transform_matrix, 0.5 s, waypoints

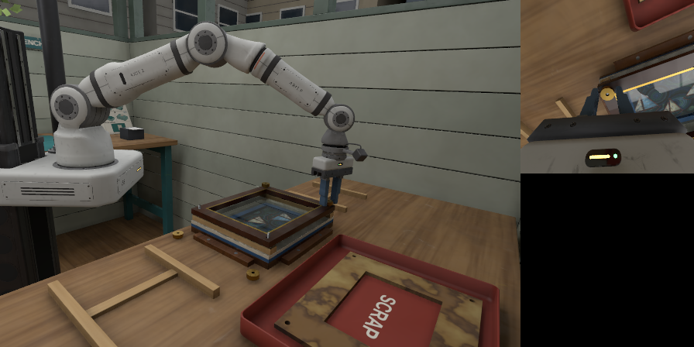R 746 -141 79, 0 0 -100, -88 -48 0, 32. Base. Camera 466 -892 351, 11 96 -26, 99 -10 5
matrix: 0.479 -0.878 0.001 0.746 -0.878 -0.479 0.000 -0.141 0.001 -0.001 -1.000 0.079; gripper: 0.032
base: 0.000 0.000 0.000

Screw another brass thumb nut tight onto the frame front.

matrix: 0.991 0.136 0.001 0.746 0.136 -0.991 -0.003 -0.141 0.001 0.003 -1.000 0.079
base: 0.000 0.000 0.001
